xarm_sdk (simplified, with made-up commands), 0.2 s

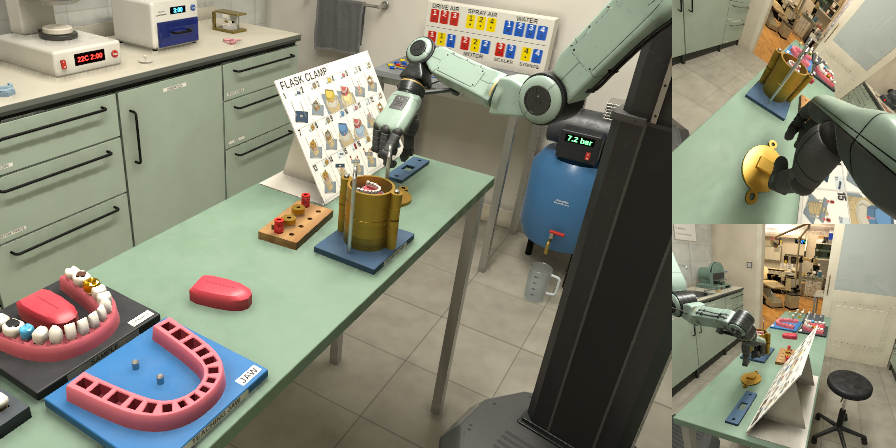R 126 -507 941, 2 3 -100, 99 13 2, 20, tips 22 28 129, 23 81 130, 8 52 90, -13 48 80. Base. Camera 1207 251 1489, -67 -57 -48, -68 73 6
arm.set_servo_cartesian([126.0, -507.3, 940.7, 178.7, -1.8, 97.6])
arm.set_gripper_position(145)
arm.move_thumb(21.7, 28.0, 128.6)
arm.move_index(22.9, 81.1, 130.3)
arm.move_middle(7.9, 52.5, 89.9)
arm.move_ring(-13.3, 48.3, 80.0)
base.move(0.0, 0.0, 0.0)

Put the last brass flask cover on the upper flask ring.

arm.set_servo_cartesian([121.2, -508.9, 899.4, 179.1, -1.6, 98.1])
arm.set_gripper_position(111)
arm.move_thumb(22.2, 32.3, 128.1)
arm.move_index(23.3, 78.0, 129.3)
arm.move_middle(8.1, 52.5, 89.7)
arm.move_ring(-13.3, 48.3, 80.3)
base.move(0.1, 0.0, 0.0)
